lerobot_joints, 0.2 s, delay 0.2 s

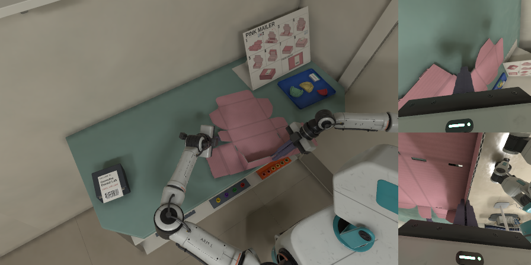R joints 98 54 -104 112 -67 51 -36, 431 -87 896, 3 59 -81, -100 8 2, 3. L joints 88 40 -97 81 -73 44 -93, 623 97 878, 33 -56 -76, 69 -41 60, 0. Torso joints 302. Base. Camera 102 419 1902, 48 -21 -85, -40 -92 0
{"right_j1.pos": 98.3, "right_j2.pos": 53.7, "right_j3.pos": -104.2, "right_j4.pos": 112.4, "right_j5.pos": -66.8, "right_j6.pos": 50.7, "right_j7.pos": -36.3, "right_grip.pos": 2, "left_j1.pos": 88.4, "left_j2.pos": 39.6, "left_j3.pos": -97.1, "left_j4.pos": 81.1, "left_j5.pos": -73.2, "left_j6.pos": 43.7, "left_j7.pos": -93.5, "left_grip.pos": 0, "t1.pos": 302.5, "forward.pos": 0.0, "left.pos": 0.0, "turn_left.pos": 0.0}

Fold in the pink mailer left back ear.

{"right_j1.pos": 98.4, "right_j2.pos": 52.4, "right_j3.pos": -104.5, "right_j4.pos": 111.8, "right_j5.pos": -67.4, "right_j6.pos": 51.2, "right_j7.pos": -35.8, "right_grip.pos": 0, "left_j1.pos": 91.7, "left_j2.pos": 32.8, "left_j3.pos": -97.9, "left_j4.pos": 81.8, "left_j5.pos": -77.2, "left_j6.pos": 43.6, "left_j7.pos": -83.3, "left_grip.pos": 0, "t1.pos": 302.4, "forward.pos": 0.0, "left.pos": 0.0, "turn_left.pos": 0.0}
